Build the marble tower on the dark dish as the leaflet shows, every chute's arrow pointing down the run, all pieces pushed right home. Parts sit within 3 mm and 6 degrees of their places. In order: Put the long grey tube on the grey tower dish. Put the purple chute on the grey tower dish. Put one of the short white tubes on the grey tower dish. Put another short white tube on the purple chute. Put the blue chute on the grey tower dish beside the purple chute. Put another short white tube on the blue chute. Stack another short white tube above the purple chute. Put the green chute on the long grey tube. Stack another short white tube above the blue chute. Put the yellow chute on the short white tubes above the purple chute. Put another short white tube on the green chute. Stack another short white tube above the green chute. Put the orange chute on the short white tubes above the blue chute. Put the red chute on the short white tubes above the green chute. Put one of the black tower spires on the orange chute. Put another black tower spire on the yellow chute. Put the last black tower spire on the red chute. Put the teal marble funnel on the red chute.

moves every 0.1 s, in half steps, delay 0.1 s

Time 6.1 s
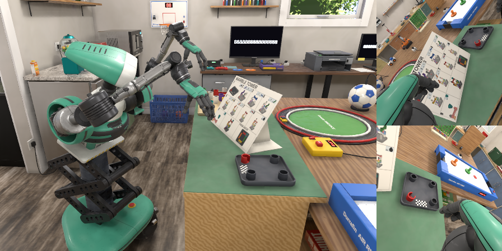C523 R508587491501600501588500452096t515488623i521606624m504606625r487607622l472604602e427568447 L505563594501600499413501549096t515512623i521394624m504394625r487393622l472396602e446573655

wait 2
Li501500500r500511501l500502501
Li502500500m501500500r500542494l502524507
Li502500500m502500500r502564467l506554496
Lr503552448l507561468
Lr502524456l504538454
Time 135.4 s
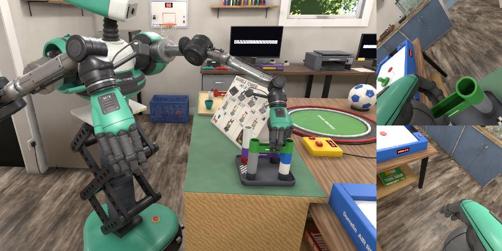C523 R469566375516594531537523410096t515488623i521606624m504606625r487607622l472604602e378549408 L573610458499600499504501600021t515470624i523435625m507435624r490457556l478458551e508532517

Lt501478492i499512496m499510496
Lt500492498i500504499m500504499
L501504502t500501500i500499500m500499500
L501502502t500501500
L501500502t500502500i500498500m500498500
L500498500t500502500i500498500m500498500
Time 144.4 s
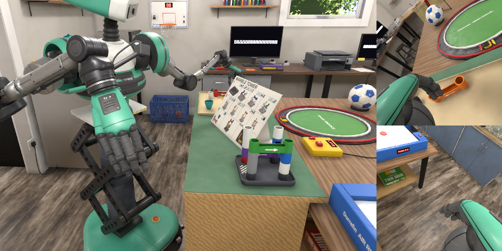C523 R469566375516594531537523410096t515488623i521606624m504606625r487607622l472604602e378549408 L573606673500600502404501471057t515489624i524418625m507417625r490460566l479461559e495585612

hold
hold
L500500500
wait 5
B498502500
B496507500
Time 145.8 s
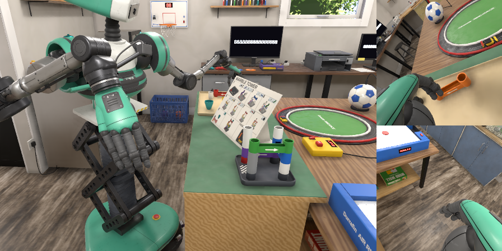C523 R470566381516594531537524410096t515488623i521606624m504606625r487607622l472604602e379549417 L574607680499600501404500471057t515489624i524418625m507417625r490460566l479461559e495585620

B482527500
B479530501
B477534501
B476537500
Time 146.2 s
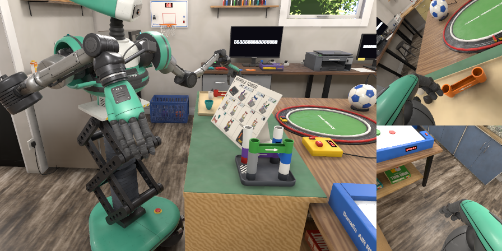C523 R471566396516594531537524410096t515488623i521606624m504606625r487607622l472604602e380549432 L574606695499600501404500471057t515489624i524418625m507417625r490460566l479461559e496585636

B474539500
B473540500
B473541500
B472541501
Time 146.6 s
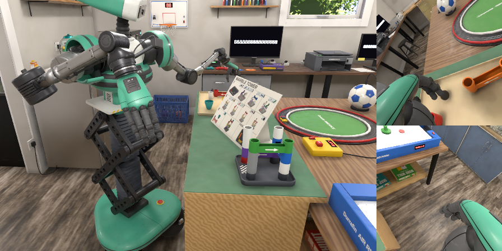C523 R472566417516594531537523410096t515488623i521606624m504606625r487607622l472604602e382549453 L576607715499600501404500471057t515489624i524418625m507417625r490460566l479461559e497585657

B472542501
B472542500
B473541500
B474539501
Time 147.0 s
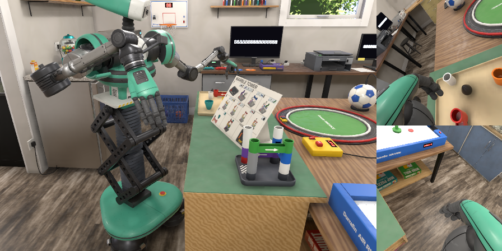C523 R474566439515594531537523410096t515488623i521606624m504606625r487607622l472604602e384549475 L577607738499600501404500470057t515489624i524418625m507417625r490460566l479461559e499585679

B475537500
B476534500
B478532500
B481529500
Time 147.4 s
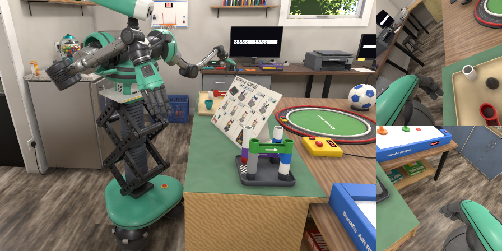C523 R476566458515594531537523410096t515488623i521606624m504606625r487607622l472604602e385549493 L578607757499600501405500470057t515489624i524418625m507417625r490460566l479461559e500585698

B484525500
B486521501
B488517500
B491513500
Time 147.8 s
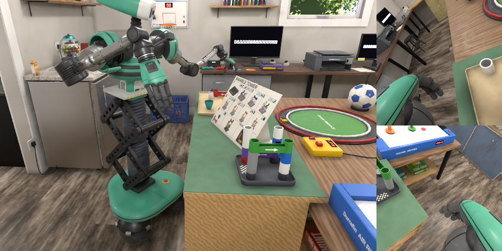C523 R477566471515594531537523410096t515488623i521606624m504606625r487607622l472604602e386549505 L579607770499600501405499470057t515489624i524418625m507417625r490460566l479461559e501585709

B494508500
B497504500
hold
hold
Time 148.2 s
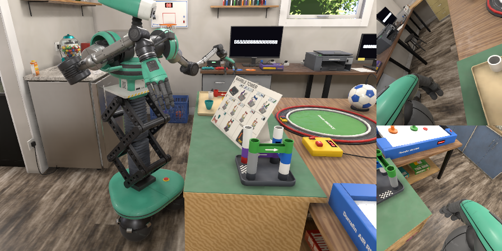C523 R477566475516594531537523410096t515488623i521606624m504606625r487607622l472604602e386549508 L579607773499600501405500470057t515489624i524418625m507417625r490460566l479461559e501585712

hold
hold
hold
hold
